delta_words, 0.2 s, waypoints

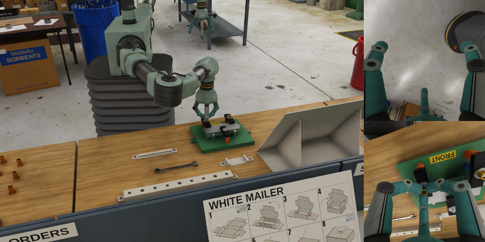R 85 711 1188, 0 100 0, 86 0 -52, 8, tips 0 -13 131, 11 4 131, -11 5 131. L 105 553 1959, 0 100 0, -1 0 -100, 142, tips 0 82 147, 71 -41 147, -71 -41 147. Base. Camera 788, -2 52 86, 100 3 0

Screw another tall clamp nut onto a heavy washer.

R down 5 close 8t500505498i493495495m507496495 L right 0 tipaway 0 B500500500
